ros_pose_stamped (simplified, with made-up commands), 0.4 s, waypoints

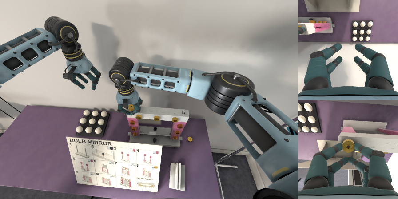R 450 69 1064, 0 0 -100, -7 -100 0, 22, tips 18 -18 131, 19 20 131, -19 6 127, -19 -6 127. L 537 242 1149, -1 0 -100, 13 99 0, 30, tips 18 23 131, 19 -23 131, -19 -23 130, -19 23 131. Base. Head -2 52. Camera 131 -1 1547, 61 -3 -79, -4 -100 0
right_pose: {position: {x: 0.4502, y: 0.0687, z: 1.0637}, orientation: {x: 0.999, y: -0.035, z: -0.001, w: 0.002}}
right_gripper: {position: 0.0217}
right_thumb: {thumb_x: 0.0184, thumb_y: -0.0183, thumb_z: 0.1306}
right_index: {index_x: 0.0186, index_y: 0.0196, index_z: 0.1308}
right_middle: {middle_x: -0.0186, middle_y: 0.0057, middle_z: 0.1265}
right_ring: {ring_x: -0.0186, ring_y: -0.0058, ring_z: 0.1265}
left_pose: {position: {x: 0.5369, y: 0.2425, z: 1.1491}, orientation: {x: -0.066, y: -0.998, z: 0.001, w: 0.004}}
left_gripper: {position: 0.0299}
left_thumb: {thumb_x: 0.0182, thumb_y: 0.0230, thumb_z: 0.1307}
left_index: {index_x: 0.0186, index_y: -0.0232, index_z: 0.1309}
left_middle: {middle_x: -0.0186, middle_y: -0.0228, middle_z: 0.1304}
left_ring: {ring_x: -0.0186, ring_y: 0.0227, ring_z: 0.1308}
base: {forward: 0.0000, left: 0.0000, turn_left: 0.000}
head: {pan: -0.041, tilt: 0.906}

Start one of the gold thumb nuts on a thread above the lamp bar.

right_pose: {position: {x: 0.4602, y: 0.0839, z: 1.0638}, orientation: {x: 0.841, y: -0.541, z: -0.002, w: 0.002}}
right_gripper: {position: 0.0070}
right_thumb: {thumb_x: 0.0184, thumb_y: -0.0033, thumb_z: 0.1248}
right_index: {index_x: 0.0186, index_y: -0.0074, index_z: 0.1182}
right_middle: {middle_x: -0.0186, middle_y: -0.0041, middle_z: 0.1213}
right_ring: {ring_x: -0.0186, ring_y: 0.0040, ring_z: 0.1214}
left_pose: {position: {x: 0.5363, y: 0.2426, z: 1.1492}, orientation: {x: -0.066, y: -0.998, z: 0.001, w: 0.004}}
left_thumb: {thumb_x: 0.0182, thumb_y: 0.0231, thumb_z: 0.1307}
left_index: {index_x: 0.0186, index_y: -0.0236, index_z: 0.1310}
left_middle: {middle_x: -0.0186, middle_y: -0.0227, middle_z: 0.1305}
left_ring: {ring_x: -0.0186, ring_y: 0.0235, ring_z: 0.1309}
